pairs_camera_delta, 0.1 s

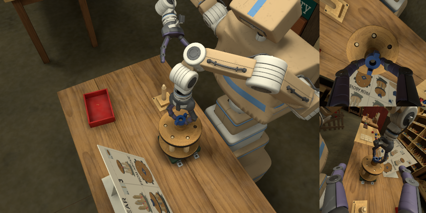R 76 -181 1005, 22 95 -21, -89 11 -44, 126, tips 0 -74 146, 0 74 147. L 79 48 992, 3 59 81, 89 36 -29, 31, tips 0 24 146, 0 -24 146. Base. Camera 1044, -2 -58 -81

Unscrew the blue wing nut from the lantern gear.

R: position x=+0 y=+0 z=+0 rotation rx=+0.0 ry=-0.1 rz=+0.0 | L: position x=+0 y=+0 z=+0 rotation rx=+0.1 ry=-1.8 rz=-1.9 grip=+1 thumb thumb_x=+0 thumb_y=+2 thumb_z=+0 index index_x=+0 index_y=-2 index_z=+0
